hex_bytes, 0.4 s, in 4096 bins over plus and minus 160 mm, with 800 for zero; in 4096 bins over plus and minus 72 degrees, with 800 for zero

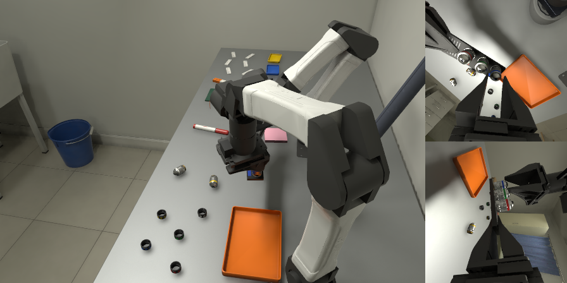R 94 554 748, -45 23 -86, -2 -97 -25, 7. L 95 534 640, 3 97 25, 34 23 -91, 31. Camera 687, -2 59 81, 100 3 0

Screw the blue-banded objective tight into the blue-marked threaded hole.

800800800800800800FFF7F18078A57F97F954596B
